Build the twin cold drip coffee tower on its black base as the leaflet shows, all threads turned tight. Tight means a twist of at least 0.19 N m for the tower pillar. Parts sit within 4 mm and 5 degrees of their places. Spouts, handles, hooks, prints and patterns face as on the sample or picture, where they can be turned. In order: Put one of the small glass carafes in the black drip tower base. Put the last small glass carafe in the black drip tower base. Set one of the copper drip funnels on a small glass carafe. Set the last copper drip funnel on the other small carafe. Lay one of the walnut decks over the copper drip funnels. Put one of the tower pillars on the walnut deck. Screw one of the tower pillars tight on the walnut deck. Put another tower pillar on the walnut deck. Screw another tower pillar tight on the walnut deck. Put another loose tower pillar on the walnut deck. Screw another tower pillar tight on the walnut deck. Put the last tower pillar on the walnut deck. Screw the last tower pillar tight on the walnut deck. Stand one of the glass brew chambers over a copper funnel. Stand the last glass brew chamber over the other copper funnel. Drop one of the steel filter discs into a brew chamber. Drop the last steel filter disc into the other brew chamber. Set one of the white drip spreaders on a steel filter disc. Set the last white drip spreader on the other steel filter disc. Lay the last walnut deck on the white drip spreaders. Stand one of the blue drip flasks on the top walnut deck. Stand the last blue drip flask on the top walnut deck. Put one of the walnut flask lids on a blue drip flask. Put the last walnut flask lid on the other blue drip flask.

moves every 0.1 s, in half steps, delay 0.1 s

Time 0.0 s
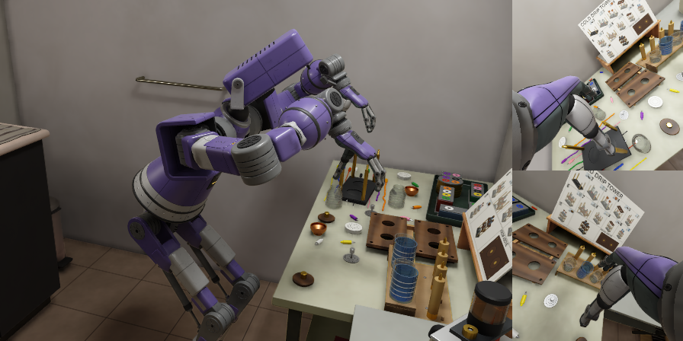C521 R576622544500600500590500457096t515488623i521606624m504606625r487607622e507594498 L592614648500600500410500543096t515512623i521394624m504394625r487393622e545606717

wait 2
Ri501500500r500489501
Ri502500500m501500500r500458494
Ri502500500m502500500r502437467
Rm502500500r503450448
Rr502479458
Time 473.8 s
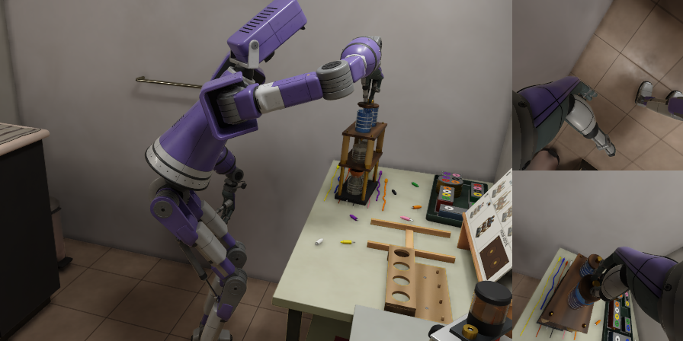C521 R607594671500600500551500586007t515536624i524560625m505557625r490543556e562563586 L472760744449560438471420447096t515512623i521394624m504394625r487393622e453653733

hold
hold
R501504498502500499500
R503510495504500499500
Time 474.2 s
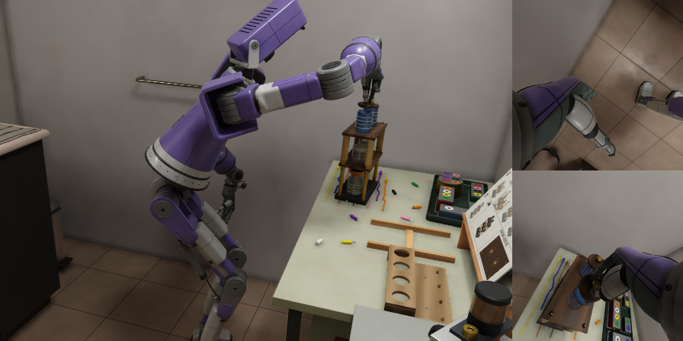C521 R607594671500600500551500586008t515536624i523560625m505556625r490543556e562563586 L472760744449560438471420447096t515512623i521394624m504394625r487393622e453653733

R501516496504500501500
R499516498
R500516500
R501514502
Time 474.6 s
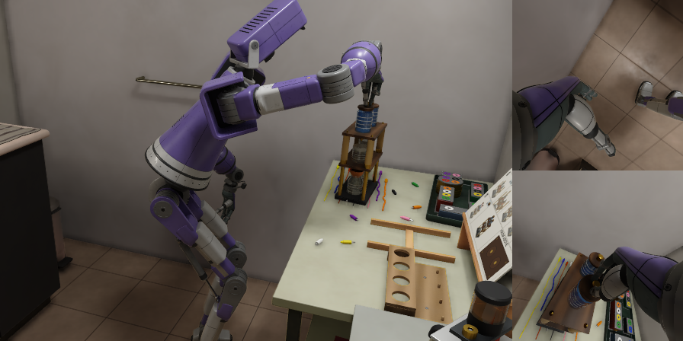C521 R607597670500600502551498586008t515536624i523560625m505556625r490543556e562566584 L472760744449560438471420447096t515512623i521394624m504394625r487393622e453653733

R500512500
R500510500
R500506500
hold
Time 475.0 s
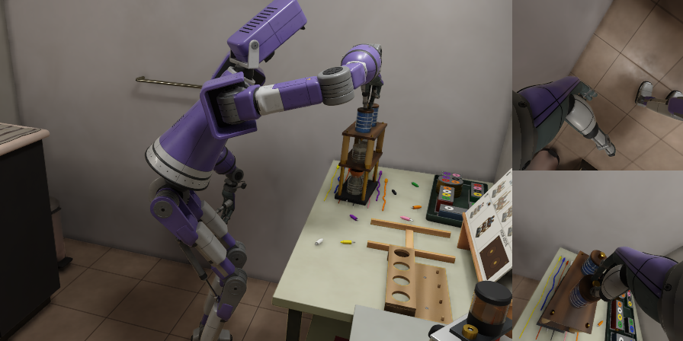C521 R607600670499600502551499586008t515536624i523560625m505556625r490543556e562567584 L472760744449560438471420447096t515512623i521394624m504394625r487393622e453653733

hold
Rt500508498i499494499m500497499
Rt500501500i500499500m500499500
Rt500499500i500501500m500501500
Rt500499500i500502500m500502500
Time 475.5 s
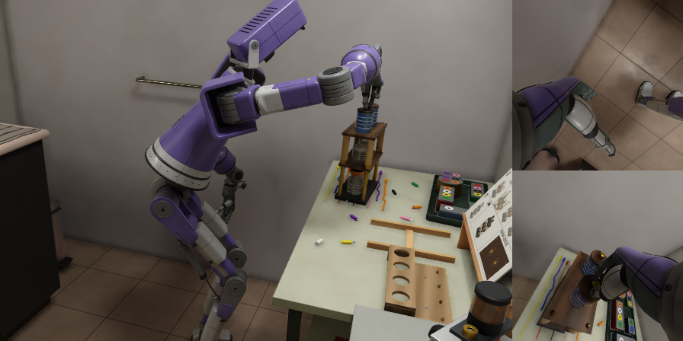C521 R607600671500600502551499586010t515535625i524561626m505557626r490543556e562567584 L472760744449560438471420447096t515512623i521394624m504394625r487393622e453653733

Rt500498499i500502499m500503499
Rt500498500i500502500m500503500
Rt500491500i500509500m500510500r500499504
Rt500487500i500514500m500514500r500498506
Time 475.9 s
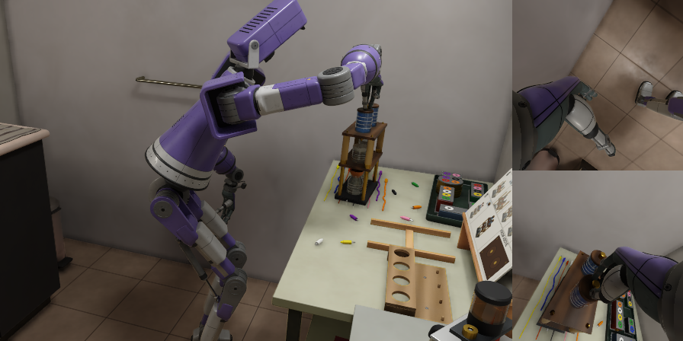C521 R607600671500600502551499586015t515532625i524564625m505560625r490543556e562567584 L472760744449560438471420447096t515512623i521394624m504394625r487393622e453653733

Rt500483500i500517500m501517500r500497507
Rt500488500i500510500r500499505
Ri500503500r500500504
Ri500498500
